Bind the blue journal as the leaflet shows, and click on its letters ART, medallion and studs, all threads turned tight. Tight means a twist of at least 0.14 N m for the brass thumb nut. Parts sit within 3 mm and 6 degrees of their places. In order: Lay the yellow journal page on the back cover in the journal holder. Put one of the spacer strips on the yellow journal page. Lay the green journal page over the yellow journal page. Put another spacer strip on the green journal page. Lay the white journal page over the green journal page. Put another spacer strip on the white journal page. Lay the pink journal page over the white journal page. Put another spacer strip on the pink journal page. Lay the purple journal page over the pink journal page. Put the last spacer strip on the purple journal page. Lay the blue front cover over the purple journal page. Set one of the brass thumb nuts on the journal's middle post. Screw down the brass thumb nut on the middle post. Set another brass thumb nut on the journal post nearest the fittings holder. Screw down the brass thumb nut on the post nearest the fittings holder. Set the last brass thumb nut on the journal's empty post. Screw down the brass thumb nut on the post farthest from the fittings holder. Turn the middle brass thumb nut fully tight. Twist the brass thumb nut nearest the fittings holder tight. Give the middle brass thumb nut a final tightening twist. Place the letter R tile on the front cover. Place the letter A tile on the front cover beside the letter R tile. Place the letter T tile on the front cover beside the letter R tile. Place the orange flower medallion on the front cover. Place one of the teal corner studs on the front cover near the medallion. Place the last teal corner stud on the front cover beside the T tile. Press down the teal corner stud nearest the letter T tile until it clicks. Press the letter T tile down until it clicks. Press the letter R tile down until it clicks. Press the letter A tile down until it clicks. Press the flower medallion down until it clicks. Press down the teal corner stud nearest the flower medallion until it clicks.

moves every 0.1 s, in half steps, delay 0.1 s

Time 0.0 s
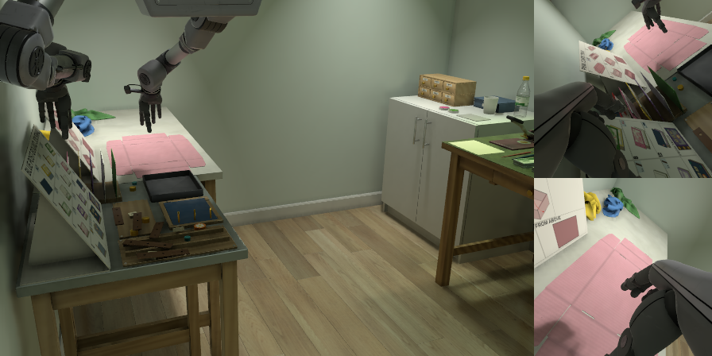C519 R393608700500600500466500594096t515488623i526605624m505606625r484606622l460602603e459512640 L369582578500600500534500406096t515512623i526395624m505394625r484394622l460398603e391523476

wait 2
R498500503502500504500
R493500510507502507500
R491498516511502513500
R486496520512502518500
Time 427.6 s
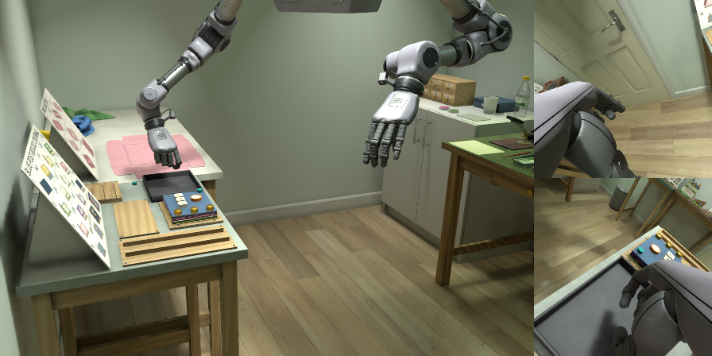C519 R415635658501599510546509411013t515527608i523566609m505544574r489540566l473537560e454531697 L565582525500600500564500577096t515512623i526395624m505394625r484394622l460398603e643523596

R419518506500564507500
R419518506500564507500
R417518507500566507500
R417518507500566507500
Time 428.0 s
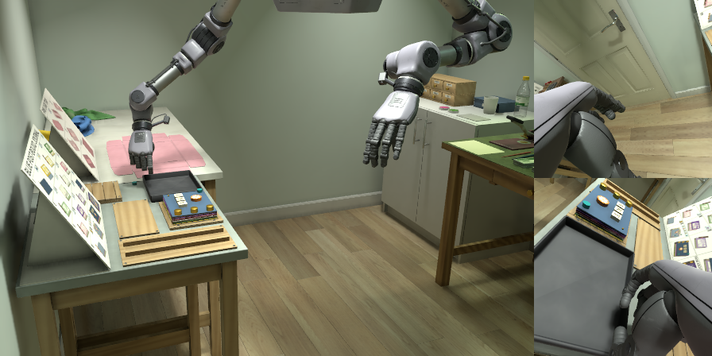C519 R398639659502600509498509400013t515527608i523566609m505544574r489540566l473537560e450533692 L565582525500600500564500577096t515512623i526395624m505394625r484394622l460398603e643523596

R426518504500558507500
R454518502501536506500
R484516501
R500512500
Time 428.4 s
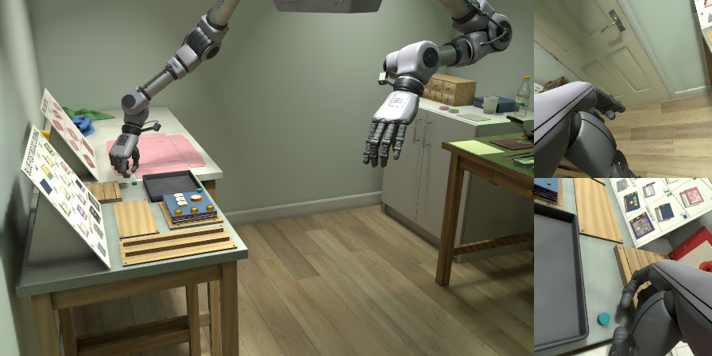C519 R385643660502600509464509407013t515527608i523566609m505544574r489540566l473537560e448537685 L565582525500600500564500577096t515512623i526395624m505394625r484394622l460398603e643523596

R503504500500500500500
R500500500
hold
hold
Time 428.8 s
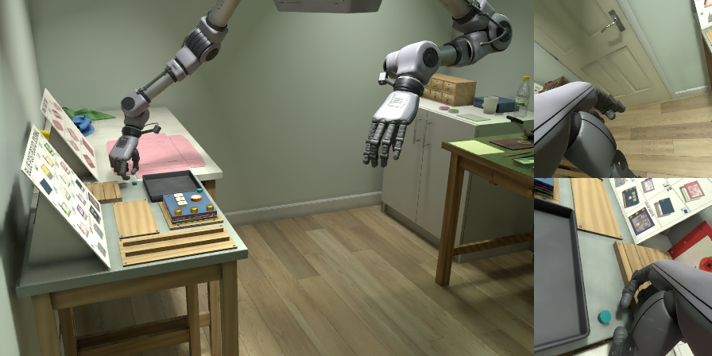C519 R385644660502600509464509407013t515527608i523566609m505544574r489540566l473537560e448537684 L565582525500600500564500577096t515512623i526395624m505394625r484394622l460398603e643523596

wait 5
R502504497
R506506495
R513510492
R515514493
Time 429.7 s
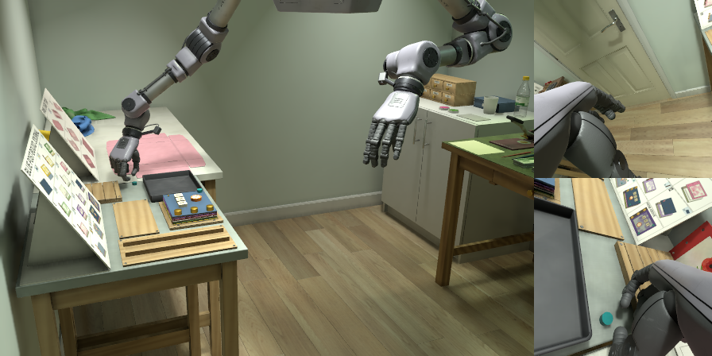C519 R386645659501600509464509407013t515527608i523566609m505544574r489540566l473537560e449538684 L565582525500600500564500577096t515512623i526395624m505394625r484394622l460398603e643523596

R511514495
R507514497
R503512500
R501512498
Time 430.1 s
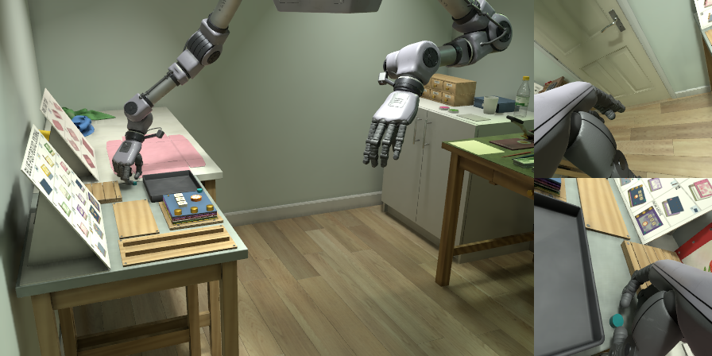C519 R388648658501600509464509407013t515527608i523566609m505544574r489540566l473537560e449539681 L565582525500600500564500577096t515512623i526395624m505394625r484394622l460398603e643523596

R500510500
R500508500
hold
hold
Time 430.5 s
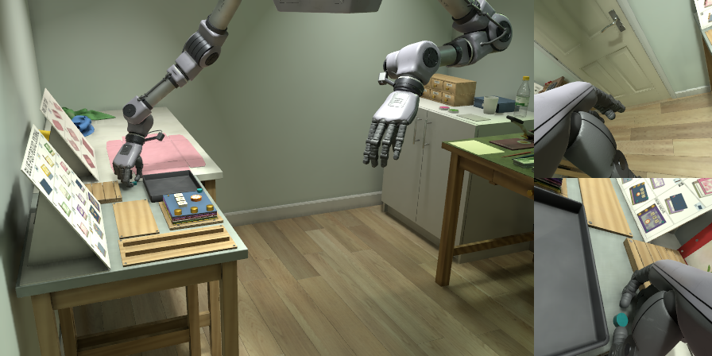C519 R388650658502600509464509407013t515527608i523566609m505544574r489540566l473537560e448540679 L565582525500600500564500577096t515512623i526395624m505394625r484394622l460398603e643523596

hold
Rt500504500i500497500
Rt500506500i500495500
hold
Ri500495500
Ri500495500
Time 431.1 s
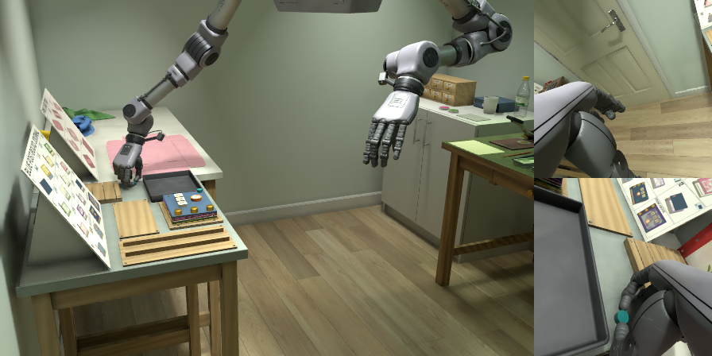C519 R388649658502600509464509407005t515532608i522561610m505544574r489540566l473537560e448540679 L565582525500600500564500577096t515512623i526395624m505394625r484394622l460398603e643523596

Rt500497500i500499500
Rt500500499i500499499l500500499
Rt501504498i500497498m500500497r500500497l500500498
Ri500496497l500500497
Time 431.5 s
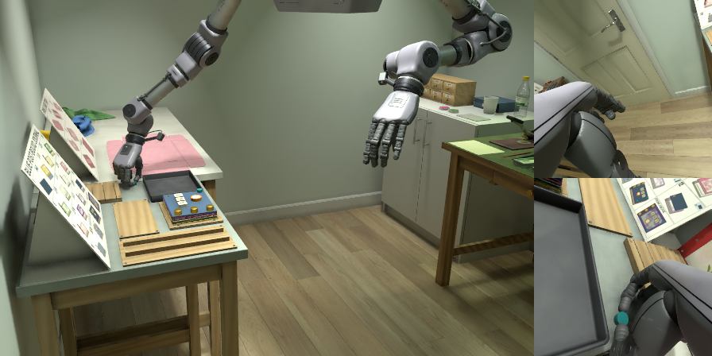C519 R388649658502600509464509407005t515531608i522559609m505544573r489540565l473537559e448540679 L565582525500600500564500577096t515512623i526395624m505394625r484394622l460398603e643523596

Rt501506498i500494497m500500497r500500497
Rm500500497r500500497l500500498
Rm500500497l500500498
Rt501503499i500496498m500500497r500500497l500500498
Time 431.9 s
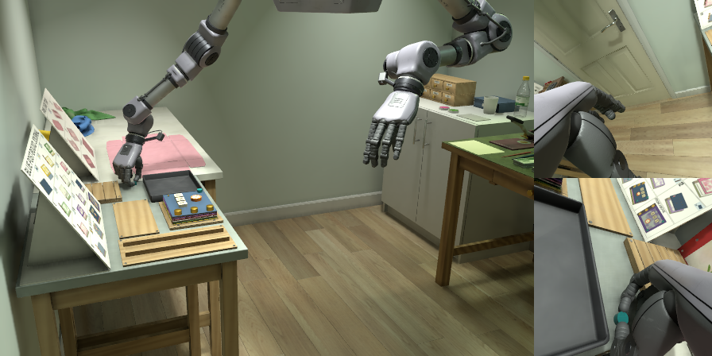C519 R388649658502600509464509407004t515532608i522558609m505544569r489540561l473538556e448540679 L565582525500600500564500577096t515512623i526395624m505394625r484394622l460398603e643523596

Rt500501500i500497499m500500497r500501498l500501498
R500496500
R500490500r500501500
R500486503m500500501
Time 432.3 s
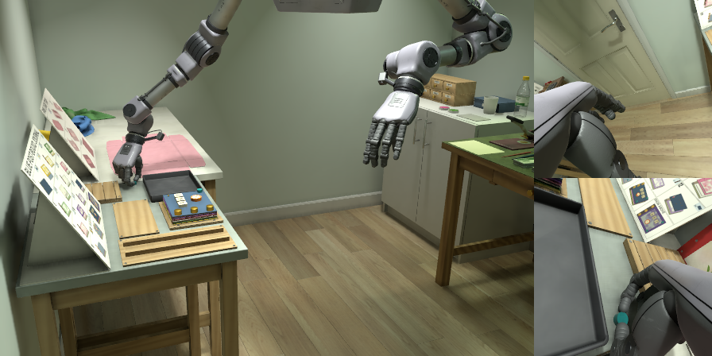C519 R388648658501600509464509407004t515532608i522558609m505544566r488541559l473538554e449540681 L565582525500600500564500577096t515512623i526395624m505394625r484394622l460398603e643523596

R502486501
R500486500
R511476481500496500500
R534460448500486500500
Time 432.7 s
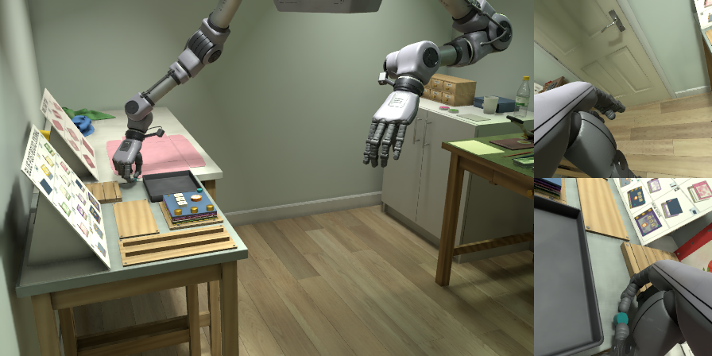C519 R389643656501600509466509406004t515531608i522558609m505544567r488541559l473538554e451538686 L565582525500600500564500577096t515512623i526395624m505394625r484394622l460398603e643523596

R554456423499476502500
R561460414499474502500t501503499r500500501
R564468410500474500500t501504499m500500499r500501500
R563476408498472499500i500496498r500501499l500501499
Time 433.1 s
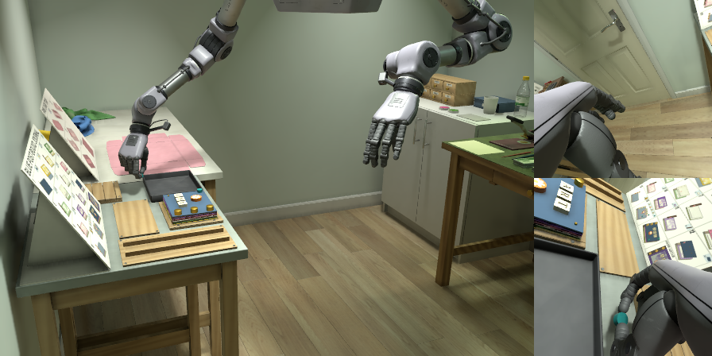C519 R401636640499600509483509402004t515532608i522558609m505544567r488541560l473538554e460538692 L565582525500600500564500577096t515512623i526395624m505394625r484394622l460398603e643523596

R563486408498472499500t501504498m500501498r500501498
R561494411500472500500t501504498m500501498r500500498l500501498
R565502409500472500500m500501498r500500498
R562514409498474499500t500502500i500498499r500500499
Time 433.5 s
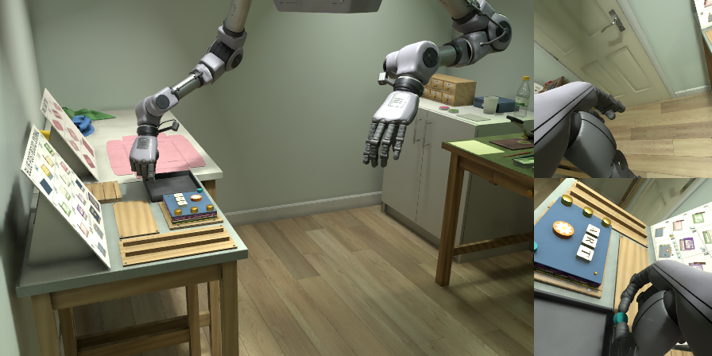C519 R415634620497600509504509400004t515532608i522558610m505545565r488542557l472540552e469547684 L565582525500600500564500577096t515512623i526395624m505394625r484394622l460398603e643523596

R549518427500478497500m500499501r500500501l500500501
R524516463501488498500m500499502r500499502l500499502
R507512490m500499503r500499503l500499502
R503506500t501503499i500496499
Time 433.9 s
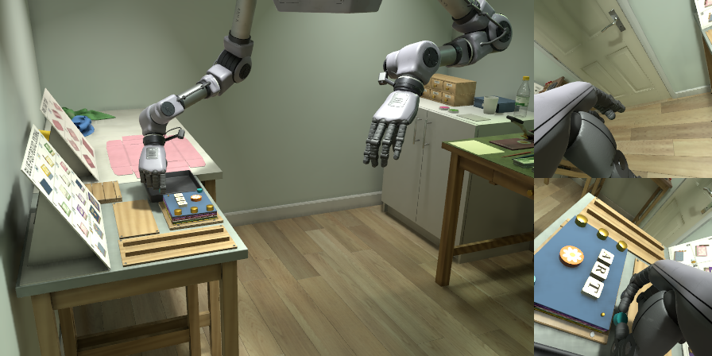C519 R422638610497600509514509401004t515532608i522558610m505544567r488541559l473539554e474552674 L565582525500600500564500577096t515512623i526395624m505394625r484394622l460398603e643523596

hold
hold
hold
R506500502500500503500
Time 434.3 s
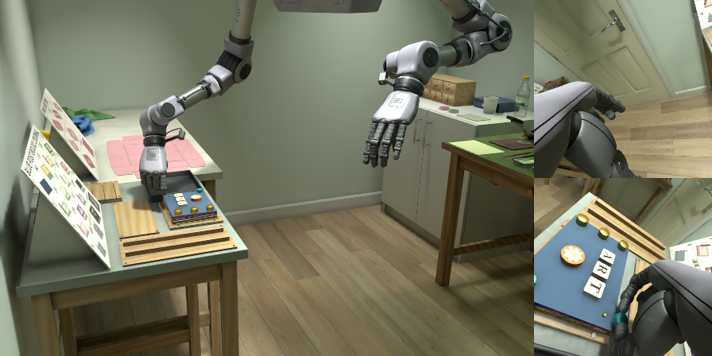C519 R422638610497600508514509401004t515532608i522558610m505544567r488541560l473539554e474552674 L565582525500600500564500577096t515512623i526395624m505394625r484394622l460398603e643523596

R515502503500498503500
R522504503500498503500
R519504504500498503500
R513506502500498503500
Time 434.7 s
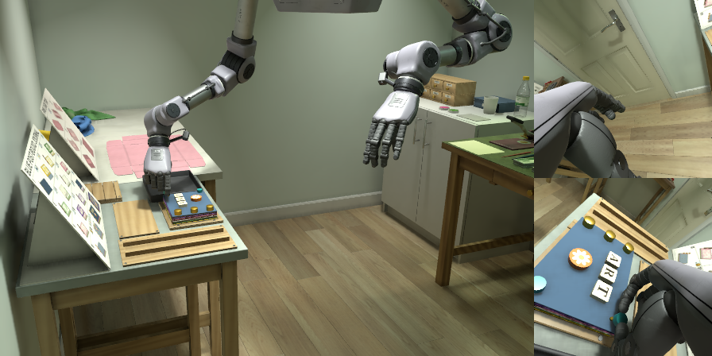C519 R425638610495599509515510402004t515532608i522558610m505544567r488541560l473539554e478553675 L565582525500600500564500577096t515512623i526395624m505394625r484394622l460398603e643523596

R504508501
R500508500
R500506500
hold
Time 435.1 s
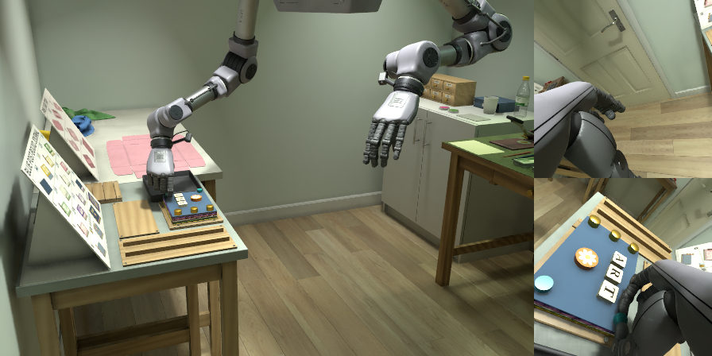C519 R426640610494599509515509402004t515532608i522558610m505544567r488541560l473539554e478553675 L565582525500600500564500577096t515512623i526395624m505394625r484394622l460398603e643523596

Ri500496497l500500501
hold
hold
Rm500500499r500500499l500500499
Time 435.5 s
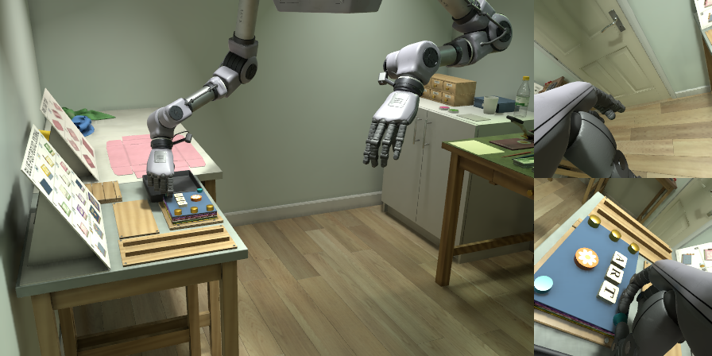C519 R426640610494599509515510402004t515532608i522558610m505544567r488541560l473539554e479553675 L565582525500600500564500577096t515512623i526395624m505394625r484394622l460398603e643523596

Ri500497498l500500499
Rt500501500i500499500m500501500r500501500
Rt500499500i500501500m500500501r500500501l500500501
hold
Rt500498500i500501500
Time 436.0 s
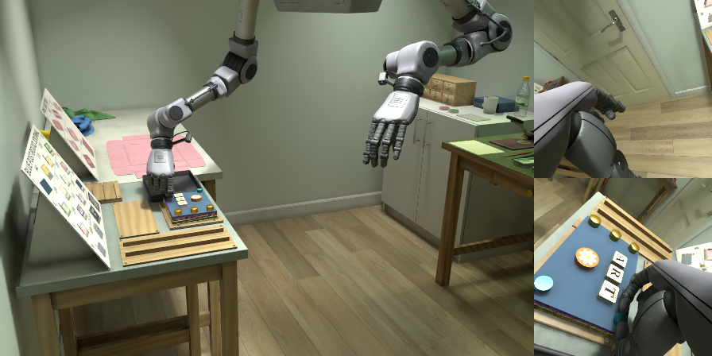C519 R426640611494599509515510402005t515532608i522559610m505544568r488541560l473539554e479553675 L565582525500600500564500577096t515512623i526395624m505394625r484394622l460398603e643523596

Rt500498500i500501500
Rt500496500i500503500
Ri500504500
Rt500498500i500504500m500500502r500499502l500499502
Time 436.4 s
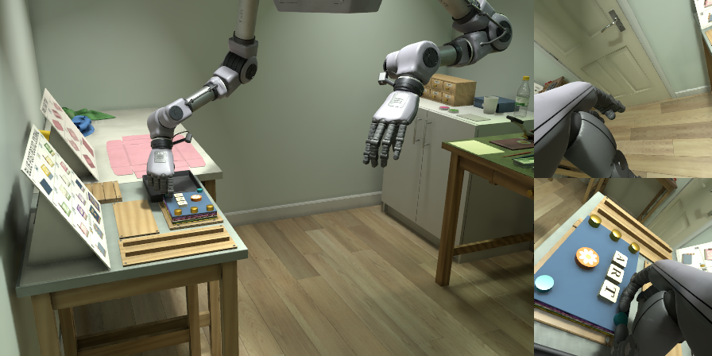C519 R426640611494599509515510402009t515528608i522562610m505544568r488541560l473539555e479553675 L565582525500600500564500577096t515512623i526395624m505394625r484394622l460398603e643523596

Rm500500504r500499504l500499503
Rm500500505r500499504l500499503
R500494500m500500504r500500503l500500503
R500488500r500500502
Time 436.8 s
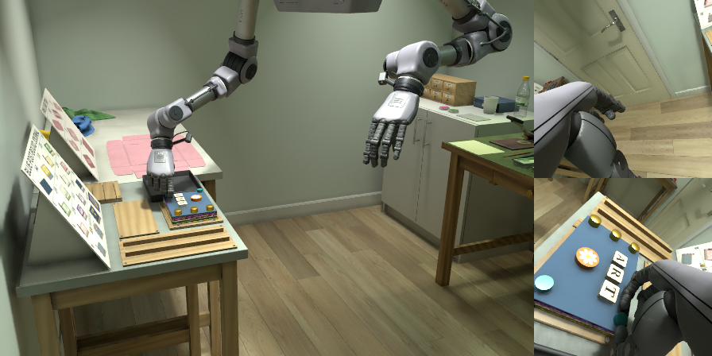C519 R426640611494599509515510402011t515528608i522564610m505543573r489540565l473538558e479553675 L565582525500600500564500577096t515512623i526395624m505394625r484394622l460398603e643523596

R500482500l500500501
R500476500498500499500t500501500m500500501
R495466504488500496500
R490462507479500492500
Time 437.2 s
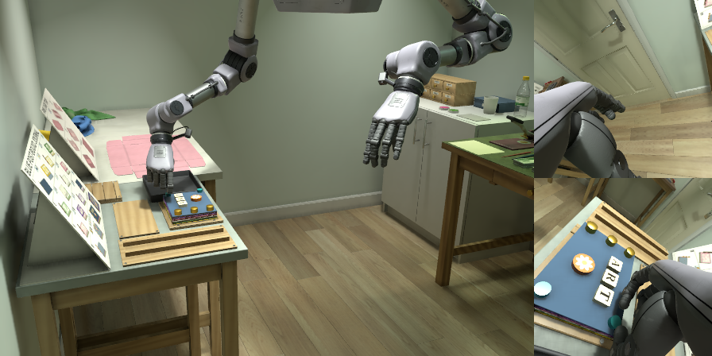C519 R426634610495600505516506401011t515528608i522564610m505543574r489540566l473538559e477551679 L566581525500600500564500577096t515512623i526395624m505394625r484394622l460398603e643523596

R491474506485500494500
hold
R501500498
R499500502
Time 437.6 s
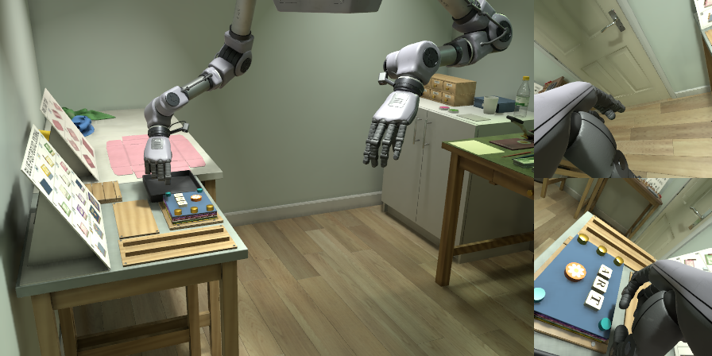C519 R425631611498600498516499401010t515529608i522564610m505543574r489540566l473538559e474548684 L566582525500600500564500577096t515512623i526395624m505394625r484394622l460398603e643523596

hold
hold
Rt504501501i500504502m500500501
Rt525514503i502519508m500499515r500499507l500500501
Rt542532496i505552504m500529545r500508533l501499514
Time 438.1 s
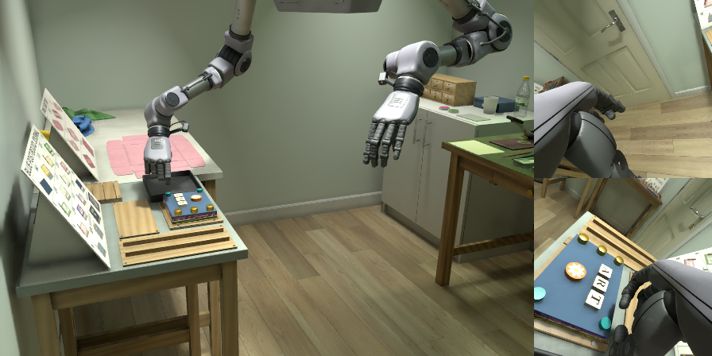C519 R425631611498600499516499401010t524531610i523571614m505542579r489540567l473538560e474548684 L565582525500600500564500577096t515512623i526395624m505394625r484394622l460398603e643523596

Rt543549481i507567488m500582543r497549553l496522540
Rt521556468m500601512r492593531l487566537
Rt495546470i503523486m500574485r492590499l483581510
Rt487526482i501508492l488557488
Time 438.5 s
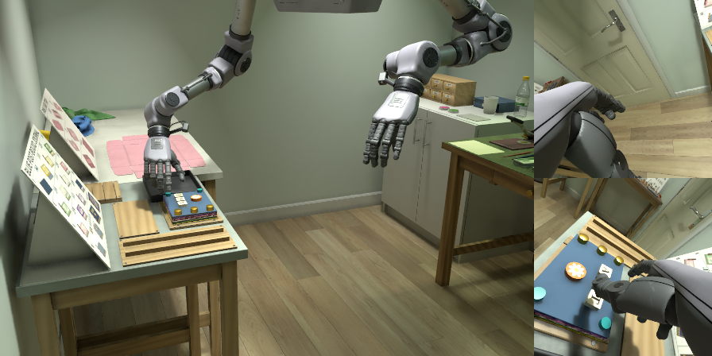C519 R425631611498600499516499401031t566593581i530637603m505641613r482624614l461598603e474548684 L565582525500600500564500577096t515512623i526395624m505394625r484394622l460398603e643523596

Rt494507496i500501500m500506495
Rt498493505i497479517m500481511r500495503l500501498
Rt495479511i494446529m500433515r504456518l504480511
Rt484466511i492424522m500405483r508413499l513440507
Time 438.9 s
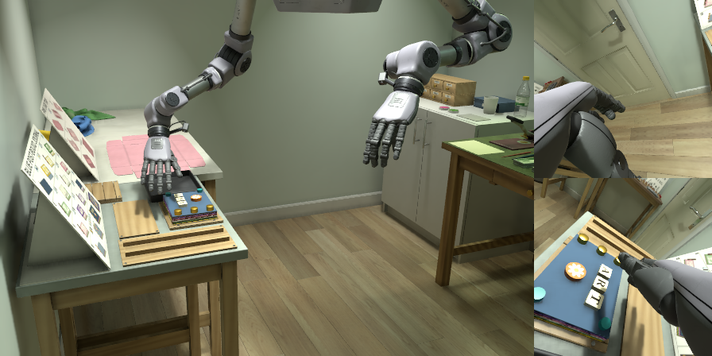C519 R425631611498600499516499401018t557598580i528627612m505634617r481634607l457616592e474548684 L565582525500600500564500577096t515512623i526395624m505394625r484394622l460398603e643523596

Rt472457503i493431505m500424457r507415461l515428480
Rt470462495i496459496m500466458r503450451l510447460
Rt481479494
Rt492492496i500496499m500498493r500498491
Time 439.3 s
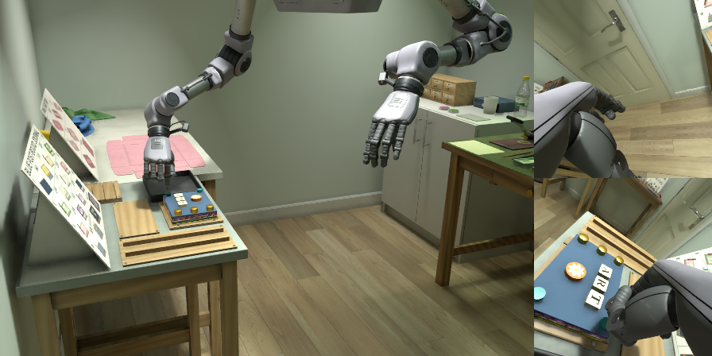C519 R425631611498600499516499401000t525548583i521549625m505544579r489540573l473538566e474548684 L565582525500600500564500577096t515512623i526395624m505394625r484394622l460398603e643523596

Rt497497498m500500495r500500494l500499494
R497500500493500495500t499498499i500502501l500500496
R492500504484500491500t499498499i500499500r500501496
R486502510472500488500t499499499
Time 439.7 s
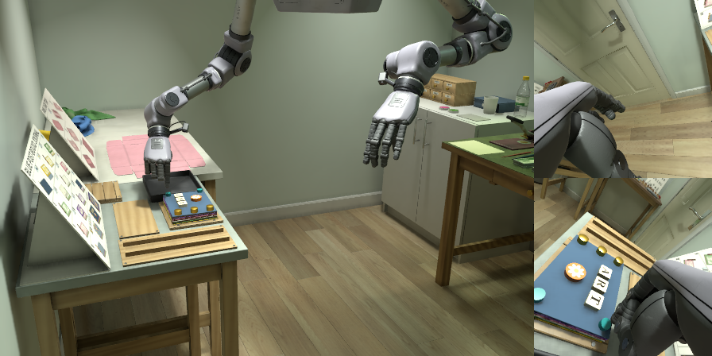C519 R425631611500600495516495401000t522545581i521549625m505544575r489540567l473537560e471547685 L566581525500600500564500577096t515512623i526395624m505394625r484394622l460398603e643523596

R485504514463500483500
R483500510463500483500
R487498505474500489500
R492498501485500494500
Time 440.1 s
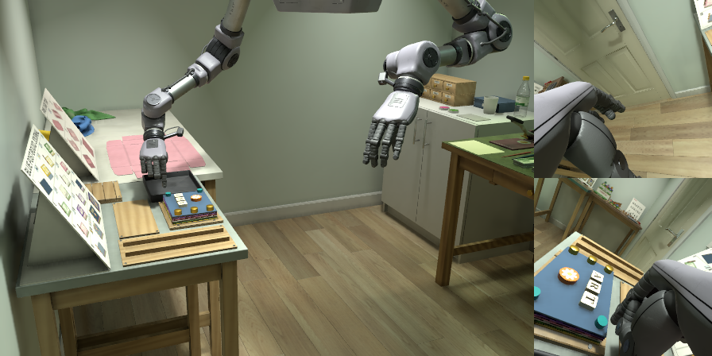C519 R422631612510595471514470406000t522545581i520548625m505544575r489540566l473537560e461543686 L565582525500600500564500577096t515512623i526395624m505394625r484394622l460398603e643523596

R499500502
hold
hold
R514508500
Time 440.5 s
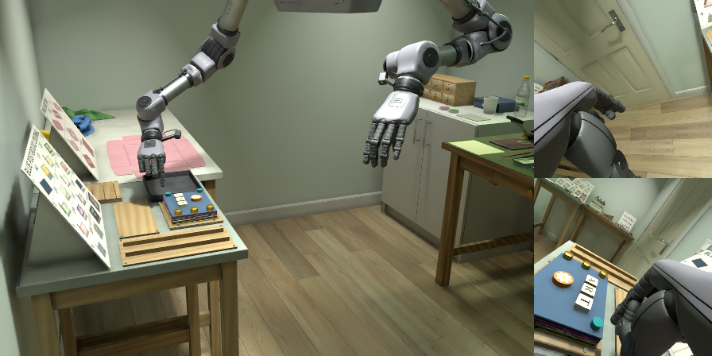C519 R421631612512594467513466407000t522545581i520548625m505544575r489540566l473537560e460543686 L565582525500600500564500577096t515512623i526395624m505394625r484394622l460398603e643523596

R524514500
R523518499
R508516499
R501512498500500503500
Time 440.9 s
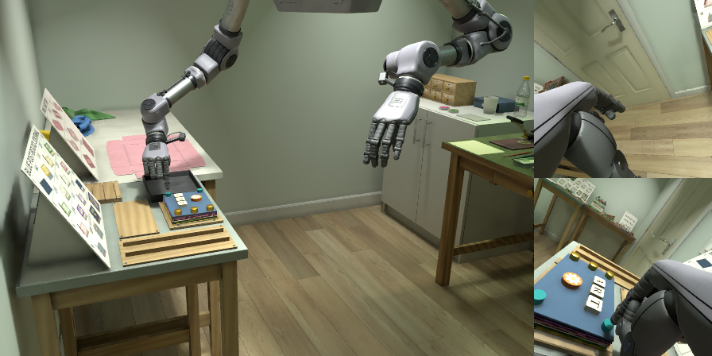C519 R425634612512594467513466407000t522545581i520548625m505544575r489540566l473537560e463544685 L566582525500600500564500577096t515512623i526395624m505394625r484394622l460398603e643523596

R500510500
R503512502
R503514502
R504518505
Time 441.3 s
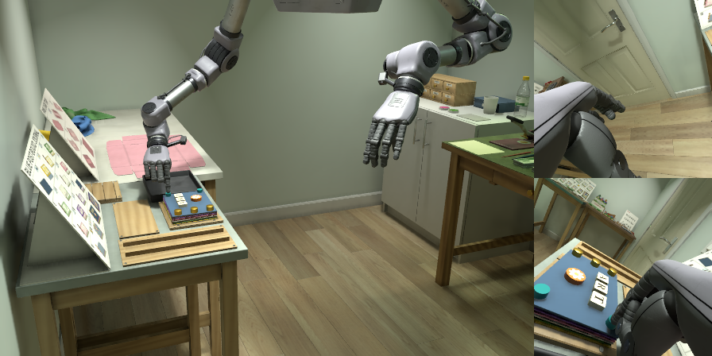C519 R425636612511594467514466407000t522545581i520548625m505544575r489540566l473537560e463545683 L565582525500600500564500577096t515512623i526395624m505394625r484394622l460398603e643523596

R504524505i500499500
R505524503
Ri500497499
Ri500498500
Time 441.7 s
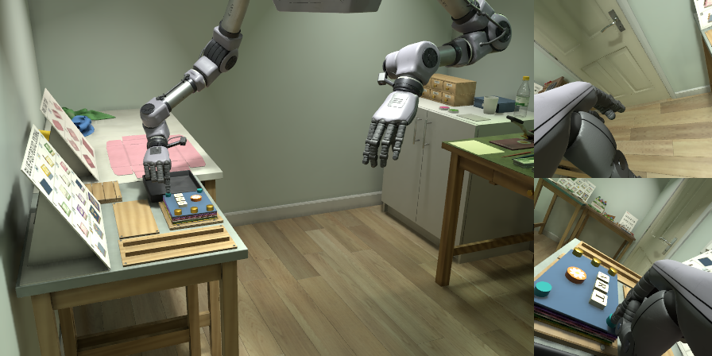C519 R425636613512593466514465407000t522544581i521548625m505544575r489540566l473537560e463545683 L565582525500600500564500577096t515512623i526395624m505394625r484394622l460398603e643523596

hold
Ri500497499
hold
R506520502
